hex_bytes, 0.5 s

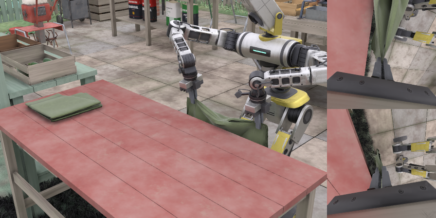R 123 748 1793, 14 98 11, 74 -18 65, 5. L 373 749 1508, 13 99 11, 74 -17 65, 4. Base. Camera 1609, -1 40 92, 100 3 0

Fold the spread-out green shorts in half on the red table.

8105B47FD5E77EB7FFF5A80C5BF7FD5E77FB7FCFFF800800800
